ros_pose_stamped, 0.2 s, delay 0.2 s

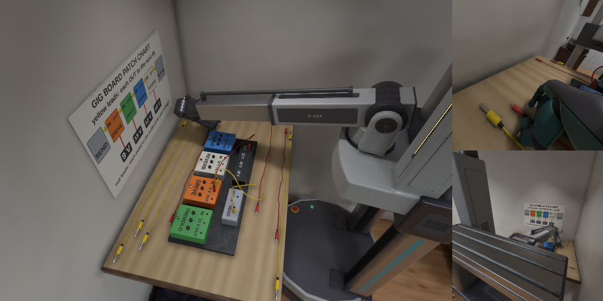R 722 -160 22, 13 -37 -92, -94 -34 0, 8, tips 17 29 104, 18 67 105, 7 36 87, -8 31 78, -18 32 71. Base. Camera 290 777 902, 24 -65 -72, -94 -33 -1
pose: {position: {x: 0.7225, y: -0.1598, z: 0.0225}, orientation: {x: 0.800, y: -0.564, z: 0.166, w: 0.117}}
gripper: {position: 0.0082}
thumb: {thumb_x: 0.0169, thumb_y: 0.0285, thumb_z: 0.1042}
index: {index_x: 0.0175, index_y: 0.0671, index_z: 0.1054}
middle: {middle_x: 0.0065, middle_y: 0.0363, middle_z: 0.0866}
ring: {ring_x: -0.0083, ring_y: 0.0314, ring_z: 0.0783}
little: {little_x: -0.0180, little_y: 0.0323, little_z: 0.0706}
base: {forward: 0.0000, left: 0.0000, turn_left: 0.000}

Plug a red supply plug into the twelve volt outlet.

pose: {position: {x: 0.7227, y: -0.1665, z: 0.0186}, orientation: {x: 0.801, y: -0.563, z: 0.164, w: 0.116}}
gripper: {position: 0.0078}
index: {index_x: 0.0172, index_y: 0.0671, index_z: 0.1053}
middle: {middle_x: 0.0065, middle_y: 0.0365, middle_z: 0.0868}
ring: {ring_x: -0.0084, ring_y: 0.0314, ring_z: 0.0780}
little: {little_x: -0.0175, little_y: 0.0325, little_z: 0.0710}
